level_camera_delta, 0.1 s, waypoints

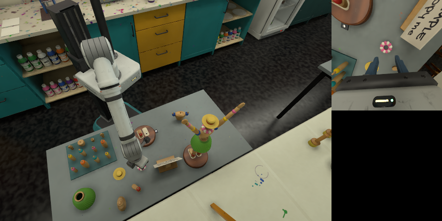R -132 855 265, 0 100 1, 85 1 -53, 47. Base. Camera 1662, 1 82 57, 100 -1 0

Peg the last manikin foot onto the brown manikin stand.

R503505421500501500500 B499500500
